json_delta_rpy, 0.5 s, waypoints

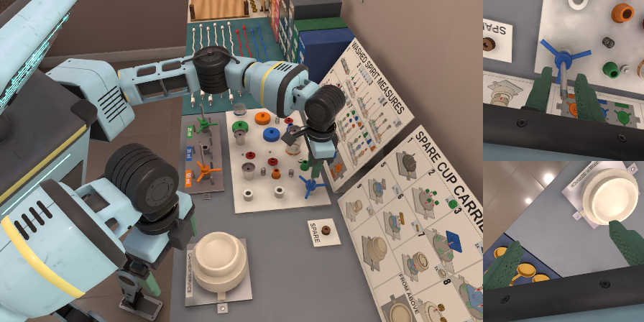R 497 -22 237, 0 0 -100, 0 100 0, 110. L 642 401 102, -1 0 -100, -49 87 0, 30. Base. Camera 737 -219 755, -31 63 -71, 91 41 -4

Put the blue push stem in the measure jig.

{"right": {"position": {"x": -0.1, "y": 0.0, "z": 0.1}}, "left": {"position": {"x": 0.0, "y": -0.1, "z": 1.0}, "grip": 0.00}}
